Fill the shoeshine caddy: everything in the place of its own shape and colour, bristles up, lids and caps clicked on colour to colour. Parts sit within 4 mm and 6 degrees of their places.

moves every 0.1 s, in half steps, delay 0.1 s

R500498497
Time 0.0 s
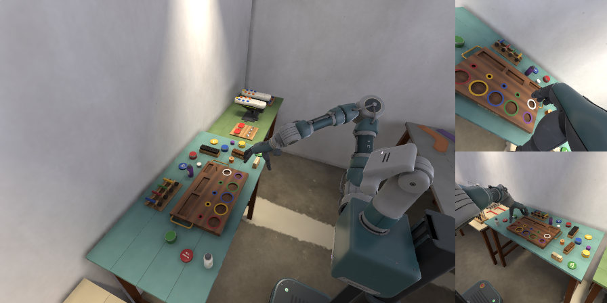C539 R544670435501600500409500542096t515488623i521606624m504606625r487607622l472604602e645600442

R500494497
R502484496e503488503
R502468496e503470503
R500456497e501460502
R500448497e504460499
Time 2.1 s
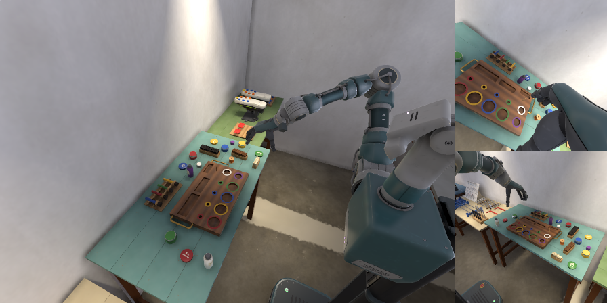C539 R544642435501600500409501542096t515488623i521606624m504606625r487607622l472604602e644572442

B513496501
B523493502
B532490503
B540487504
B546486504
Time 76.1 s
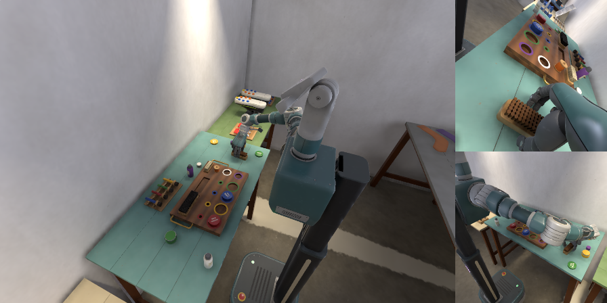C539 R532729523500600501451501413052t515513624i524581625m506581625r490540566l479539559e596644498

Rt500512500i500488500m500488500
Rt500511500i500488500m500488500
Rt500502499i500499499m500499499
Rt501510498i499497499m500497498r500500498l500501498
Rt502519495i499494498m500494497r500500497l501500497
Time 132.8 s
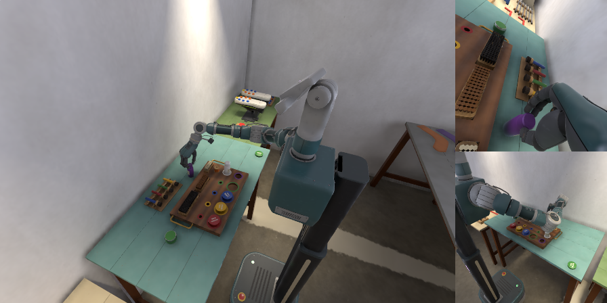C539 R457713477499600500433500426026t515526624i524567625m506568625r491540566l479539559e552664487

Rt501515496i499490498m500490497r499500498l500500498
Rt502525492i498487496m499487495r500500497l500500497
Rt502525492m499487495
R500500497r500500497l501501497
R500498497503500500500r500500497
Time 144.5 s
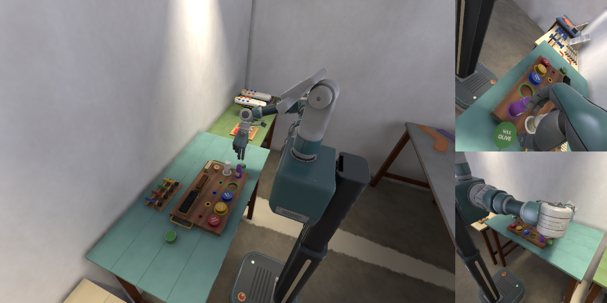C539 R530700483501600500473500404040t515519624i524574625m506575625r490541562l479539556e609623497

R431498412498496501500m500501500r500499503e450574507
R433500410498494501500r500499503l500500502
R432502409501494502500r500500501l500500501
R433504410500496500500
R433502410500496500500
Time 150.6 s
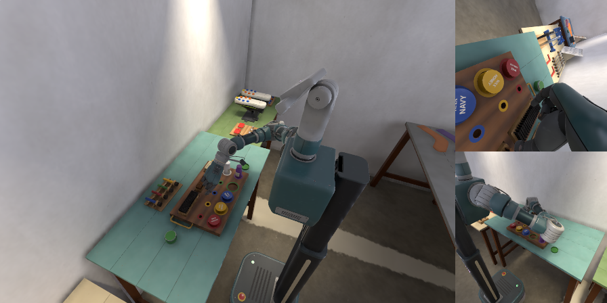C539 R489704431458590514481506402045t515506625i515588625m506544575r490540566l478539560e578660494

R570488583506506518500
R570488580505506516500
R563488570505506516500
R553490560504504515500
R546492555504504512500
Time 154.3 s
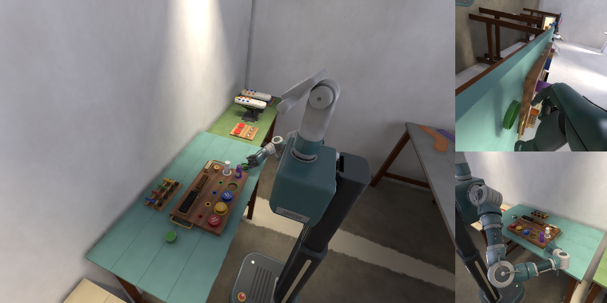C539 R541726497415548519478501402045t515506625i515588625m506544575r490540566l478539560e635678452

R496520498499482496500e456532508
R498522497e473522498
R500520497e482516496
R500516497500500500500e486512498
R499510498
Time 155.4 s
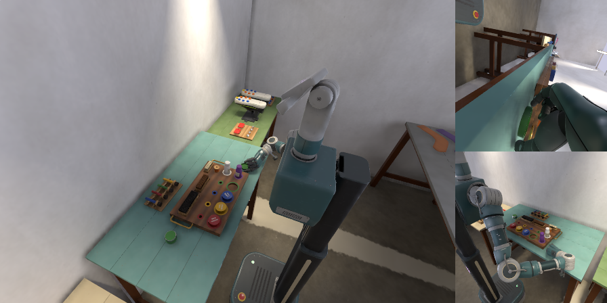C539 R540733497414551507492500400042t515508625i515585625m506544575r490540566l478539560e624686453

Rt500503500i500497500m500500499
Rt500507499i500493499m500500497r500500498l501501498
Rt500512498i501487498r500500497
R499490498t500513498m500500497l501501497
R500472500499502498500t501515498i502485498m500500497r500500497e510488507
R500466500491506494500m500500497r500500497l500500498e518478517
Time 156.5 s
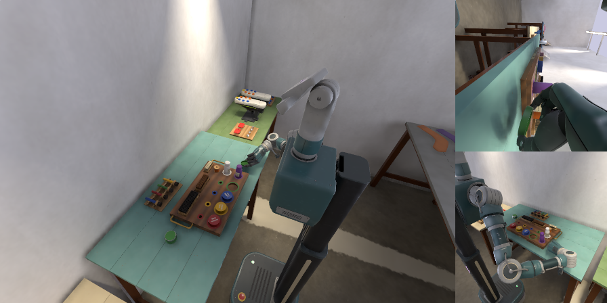C539 R540727497420560505480482404032t515514624i514578625m506544567r490540560l479540554e627682456

R498488504469518486500m500500497r500501498l500501498
R496490505469518486500
R498490507472518486500m500501498r500501498l500501498e493500508
R496488508472518486500e492502506
R496490508469518486500e492502509
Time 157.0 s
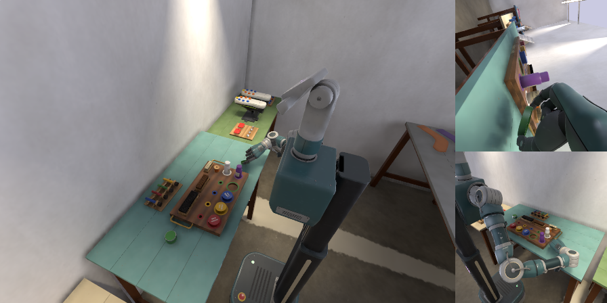C539 R540725499430571499461461417032t515514624i515578625m506544563r490541557l478541552e627681458

R496492508469516486500r499502499e490502510
R497494510471516484500e490502510
R497494510471518484500e492500509
R497494510469518486500e490500507
R497494510470518487500e489502508
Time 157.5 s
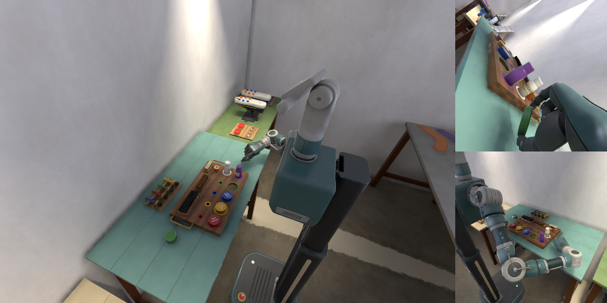C539 R539723501440579488443447438033t515514624i515578625m506545563r490543555l478542551e625681460

R496496511472516486500e489504508
R496496511471516484500e489504508
R497498510469518486500e489502508
R497498510469518486500e489502506
R497498510471518484500e488504507
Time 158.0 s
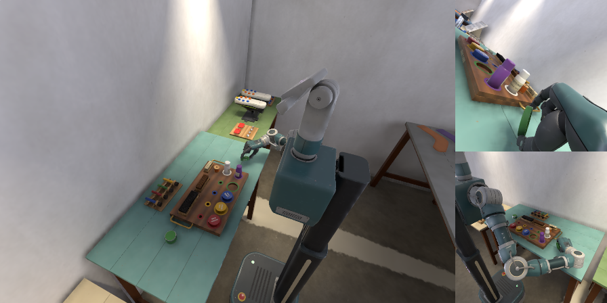C539 R539722504448581474427441465033t515514624i515578625m506545563r490543555l478542551e623682462

R497498512471518484500e489504508
R497498512471518484500e489502508
R497500510471516484500e489502508
R497500510469516486500e489502506
R498500511470518487500e489502506
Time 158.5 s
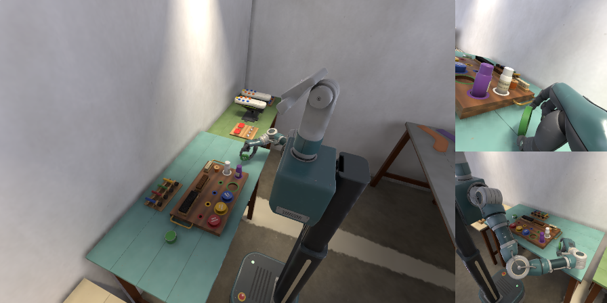C539 R538722507454579459415448494033t515514624i515578625m506545563r490543555l478542551e620682463

R498500511472518486500e489502506
R498500511471518484500e490502507
R498502511471518484500e490502507
R498502511471518484500e490502507
R497502510469516486500e488502507
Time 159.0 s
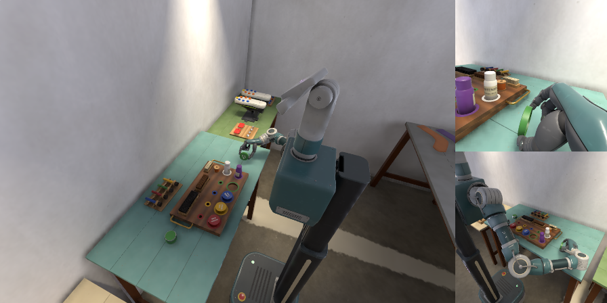C539 R538722510457571445410462522033t515514624i515578625m506545563r490543555l478542551e618683464

R499504508469516486500e488502507
R499506508471518484500
R499506508471518484500e491504504
R500506507471518484500
R499508506470518487500e488506501
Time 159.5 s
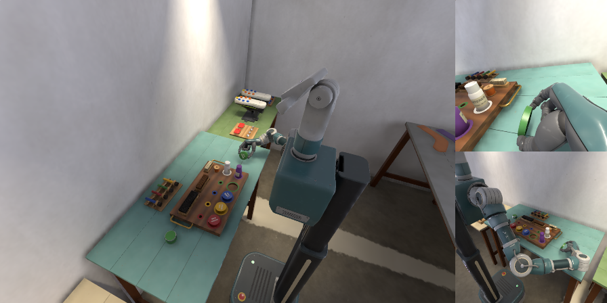C539 R537723513456560433412485544033t515514624i515578625m506545563r490543555l478542551e616683465

R501508502477512490500e488506501
R500504497
R500500497499502498500
hold
hold
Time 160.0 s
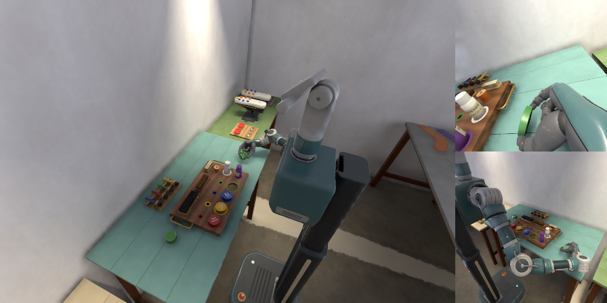C539 R537725514454552428416500554033t515514624i515578625m506545563r490543555l478542551e615685465

hold
R499510498
R500520497
R500520497t502515499e480510500
R500512497
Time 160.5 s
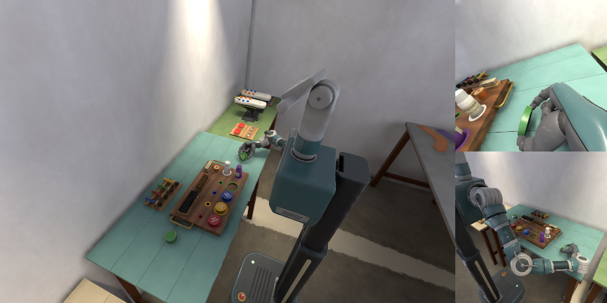C539 R537728514454552428416500554033t515514624i515578625m506545563r490543555l478542551e614685464

R500506497
R500504497
hold
hold
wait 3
R500500497
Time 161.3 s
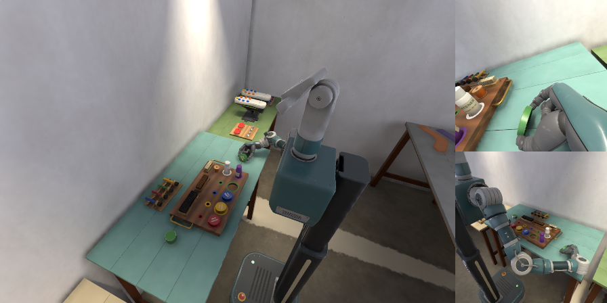C539 R537729514454552428416499554033t516514625i515578625m506545563r490543555l478542551e612686464

hold
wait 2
Rt500508499i500492499
R500498497500498500500t499500500i500499500
Rt500499500i500501500
R500498497t500498500i500502500
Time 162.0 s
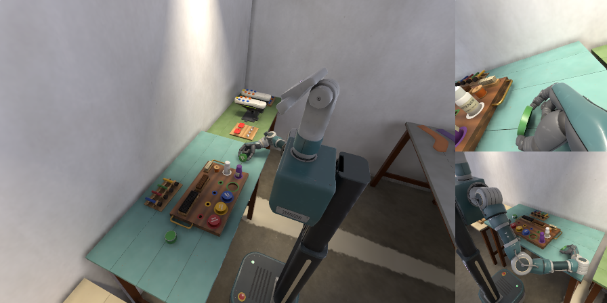C539 R537729514454552428415499553034t516513625i515579625m506545563r490543555l478542551e612686464

Rt500498500i500502500
Rt500497500i500503500
R500498497t500493500i500508500m500499504r500498504l500499503
R502498499t499491500i500510500m500500506
R507496510m500500506r500498507l501498506
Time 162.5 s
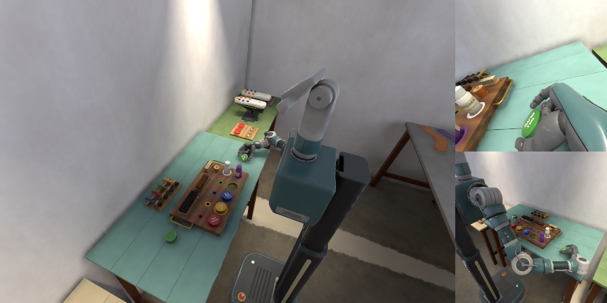C539 R537729514454552428415499553040t516509625i515583625m506545564r490543556l478542551e612686464

R513494520500502500500m500500506r500500504l501499503
R516490525t500499500m500499505r500500504l500500503
R515486524m500499504l500500502
R508476511503500498500r500500502
R503468500508502494500m500500501r500500502
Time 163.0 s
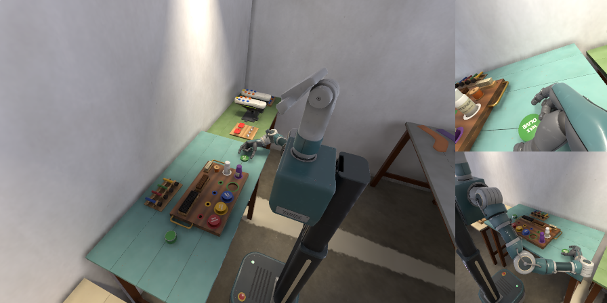C539 R541728519454552428416500554051t515502625i515591625m506544573r490541563l478540557e611684468

R500472493518504487500m500500501l501500501
R498480491526504481500r500499501
R497484492530506477500r500499501
R496486491530506477500l500499501e553462498
R495490486530506477500
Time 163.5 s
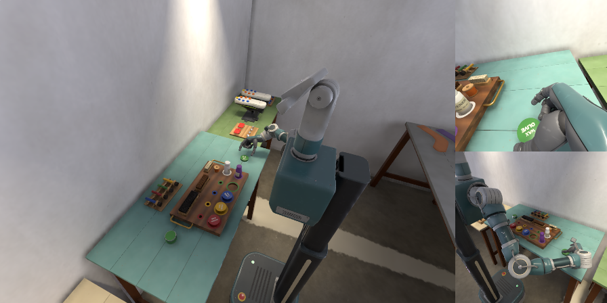C539 R541722519460570440418501557050t515502625i515591625m506543574r490540565l479540559e621681465

R494492485529506476500
R492496486528506477500
R492498486529506478500
R495502486530506477500
R495502486530506477500e513486500
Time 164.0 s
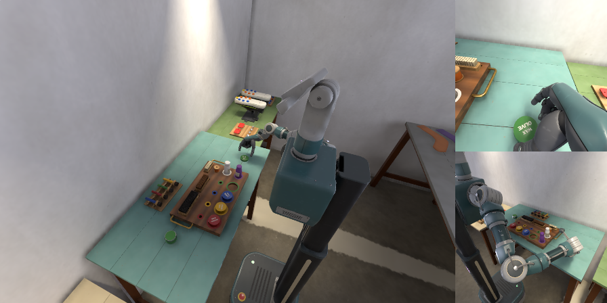C539 R540722517475590464421502562050t515502625i515591625m506543574r490540566l478539559e632671464

R494506489530506477500e501506494
R496508491530506477500e480550467
R497508492530506477500e454594439
R498508494526506478500e441598432
R499504496516502485500e459558458
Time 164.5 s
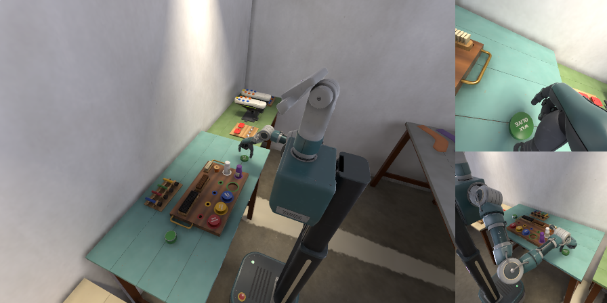C539 R539724516494600492425500566050t515502625i515591625m506543574r490540566l478539559e629679457

hold
R503500500502500499500
hold
R500500497
Rt500499500i501503500m500500504
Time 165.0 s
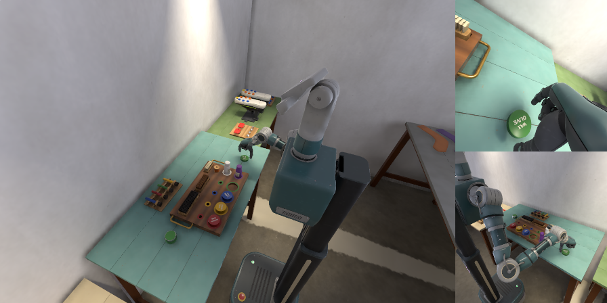C539 R539724516500600500426500567050t515502625i515591625m506543574r490540566l478539559e624687452

Rt500494500i504507501m499505523
Rt500489499i506512500m499523542
Rt500488498i507511498m500555544
Ri505507498m501556528
Rm501538508
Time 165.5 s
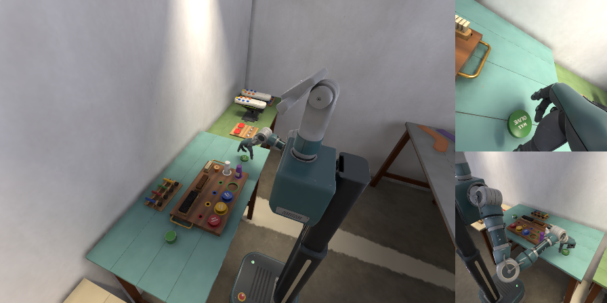C539 R539724516500600500426500567076t515492624i521602625m505564616r490540566l478539559e624687452

Rt500498500m501517500
hold
hold
Ri501500500m500499500
R497500500500492500500t500506501i500495500m500493500
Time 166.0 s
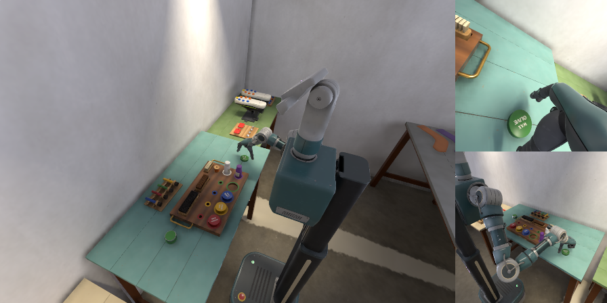C539 R539724516500600500426500567096t515488623i523603625m506606625r490540566l478539559e624687452

R497500502502482499500t500511501i500489500m500487500
R498502501502476499500t500515501m500487500e507482520
R500502500500470500500t500506500m500495500
R499502498500468500500t500505500m500495500
R499500498500468500500t500503500m500499500e508478524
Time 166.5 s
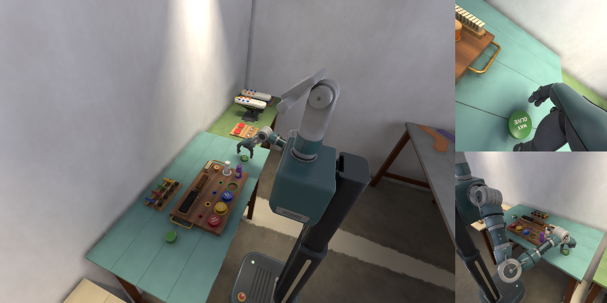C539 R539725516501600500416500554076t515502624i523592625m506592625r490540566l478539559e626683456

R499502498500468500500t500508500i500498500m500496500r500500499l501500499
R499502498501466502500t500502500i500497500m500499500r500500501l501500500e499488518
R500502497501466502500r500500501e494496515
R500502497500468500500r500500501e488500514
R499502498500468500500e482502513
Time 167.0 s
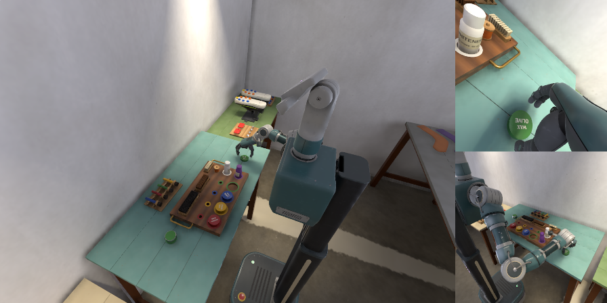C539 R539726516500600501403500525069t515506624i523590625m506589625r490540566l479539559e627679461

R499502498500470500500e480506510
R500502497500482500500
R500500497500494500500
hold
hold
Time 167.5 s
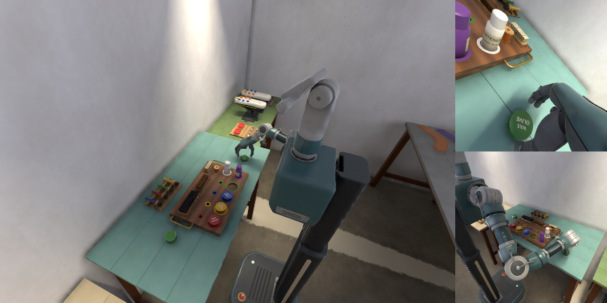C539 R539727517500600501400500505070t515505624i523589625m506590625r490540566l479539559e624679463

R502512499e488516491
R503524498499500498500e478528484
R502528499e478530484
R502524499e482524486
R502514499e488514491
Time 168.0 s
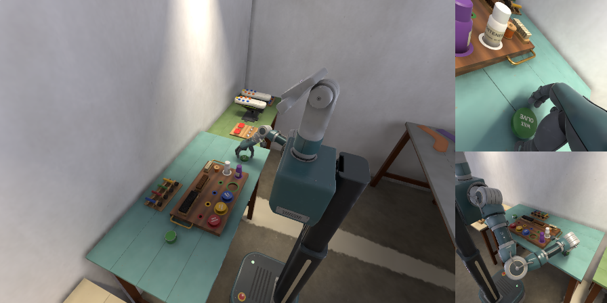C539 R539731517500600500400500505070t515505624i523589625m506590625r490540566l479539559e621684460

R500504497
hold
hold
Rt500503500i500497500m500497500
Rt500509500i500491500m500492500
Rt500512500i500487500m500488500
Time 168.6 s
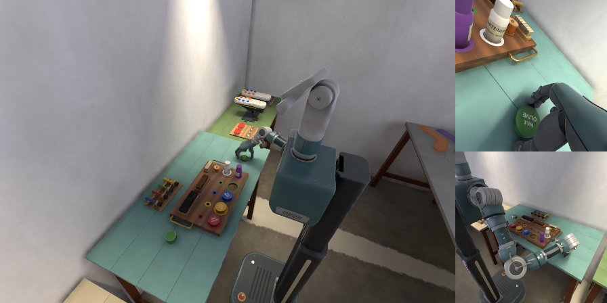C539 R539733517500600500400501505067t515506624i523588625m506588625r490540566l479539559e619686459

Rt500506500i500493500m500492500
Rt500507500i500497500m500497500r500500499
Rt501517497i500494499m500494498r500500497l500500498
Rt502528494i499488498m500489497
Rt502527494i499487498m500487497r500500497l501500497
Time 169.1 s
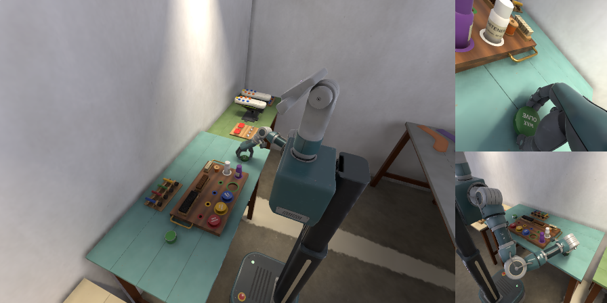C539 R539733517501600500400501505049t516516624i524579625m506580625r490540565l479539558e619686459

R500496497t501528494i498484498m500484497r500500497l501501497
R500476497r500500497e512482516
R498452497502498499500r500500497l500500498e526460531
R494424492502488499500t502528493m500486496r500500497l500500498e536432551
R487408480500478500500t502527494i499487498l500500498e536414561
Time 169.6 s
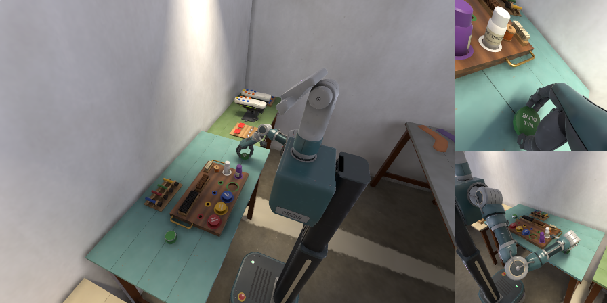C539 R539726516501600500400501503047t515516624i524578625m506579625r490540561l479540555e622682462

R474406462498474501500t502525495m500488497r500501497l500501498e520428553
R462414443498474501500t502524495i499488498l500501498e500458537
R452430429500474500500m500489497
R446446421500474500500t502523495i498489498r500501499l500501499e495426554
R443462418500474500500t502522495l500501499e495366576
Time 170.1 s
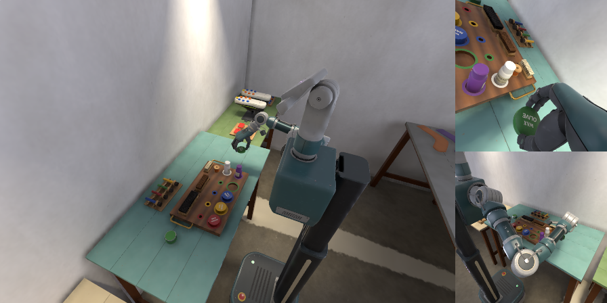C539 R530704503501600501402501479047t515516624i524578625m506579625r490541557l478541552e626666475

R442474413500474500500r500501499e473352580
R438484407498474501500t502525495i499488498m500488497r500501499e448370571
R436492405498472501500t503528494i499486498m500487497e425386564
R436498405498472501500t503529493r499502499
R436502405498474501500e392424543
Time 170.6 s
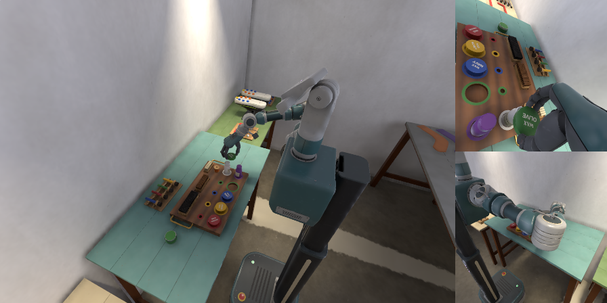C539 R514699479501600501411501455047t516516624i524577625m506579625r490542556l478542551e615631494

R438504407500474500500t502527494
R438506407501474502500e387472522
R436510405500474503500e392508513
R440516403497472502500t502525495i498487498m500488497e389518506
R438514404498472501500t502523495i498488498m500489497e386512498
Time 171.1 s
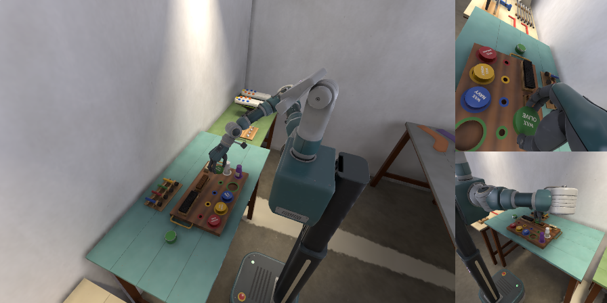C539 R497701454501600501424501434047t516516624i524578626m506579625r490543556l478542551e584618503

R438510407500474503500e383500488
R439512406500474503500t502522496
R442514406501474502500t501524495
R442514406500474500500
R440514407498474501500e395522454
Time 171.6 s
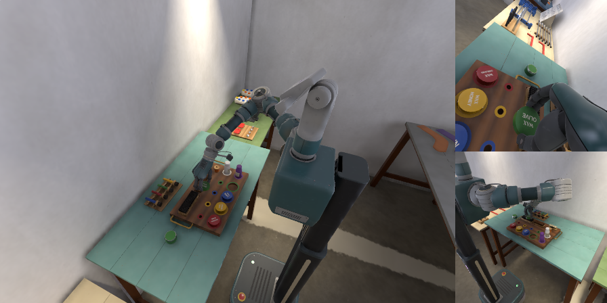C539 R480705430501600501443501418047t516516624i524578625m506579625r490543556l478542551e551619498

R442516409498474501500e402526446
R442516409500474503500t502525495i498487498m500488498
R442516409501474502500
R440516407500474500500e423542430
R442520406498474501500e427546422
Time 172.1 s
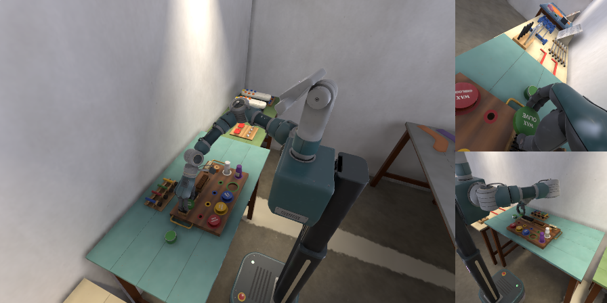C539 R464709405501600501466501406047t516516624i524578625m506579626r490543556l478542551e524627483

R442522409498474501500e431544414
R444526412501474502500t501523495i498488498m500489497
R445528414501474502500
R456534428498478501500
R468536447498482501500t501524495
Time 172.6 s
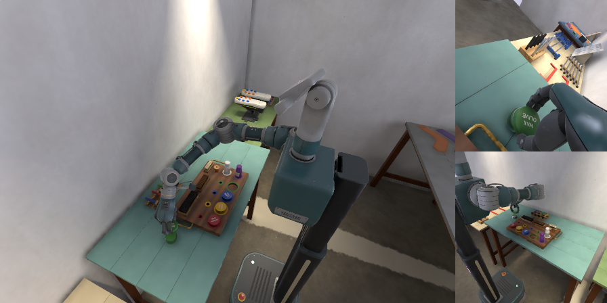C539 R448716382501600501490501400047t516516624i523578625m506579625r490543556l478542551e506640458

R484524472t501526495i499487498m500488497
R496508491
R500498500501500502500
hold
R503500500t501524495
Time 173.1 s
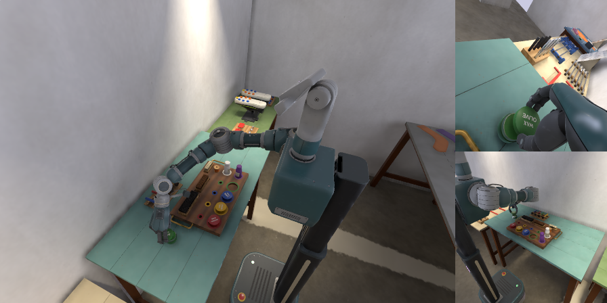C539 R444721377500600500496500400047t516516625i524578625m506579625r490543556l478542551e503646448

R510506507500500503500
R520512513
R517516512e508504514
R508516504
R502514499
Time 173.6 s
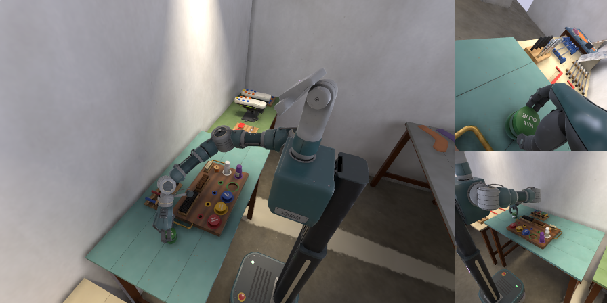C539 R447723379499600500496500400047t516516625i524578625m506579625r490543556l478542551e504647451

R500514497
R500514497
R503514498
R502508499
hold
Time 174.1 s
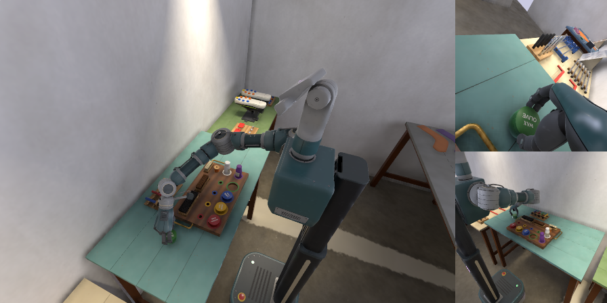C539 R447727379499600500496500400047t516516625i524578625m506579625r490543556l478542551e505649450

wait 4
R502500499
hold
hold
R504510499t501529493i498485497m501486496
R506518501t504544484i498477494m500478493r500499501l501500501
R507524502t505551479i497473493m500475491
R510532503t506553477i497472492m499473490
